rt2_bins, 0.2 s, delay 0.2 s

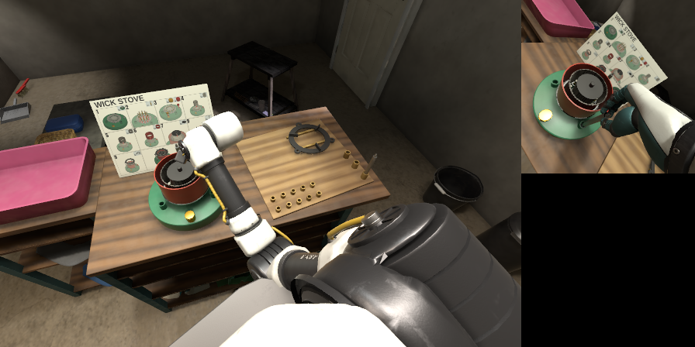R 518 -212 224, 0 1 -100, 100 6 1, 5, tips 14 36 124, 23 56 126, 6 56 125, -10 43 56, -22 42 51. Base. Head -39 52. Camera 50 -50 775, 48 -39 -79, -62 -78 0

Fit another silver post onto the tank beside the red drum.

0 128 128 128 128 128 128 255 129 128 129 128 127 127 128 128 128 128 128 128 128 128 128 128 128 128 128 128
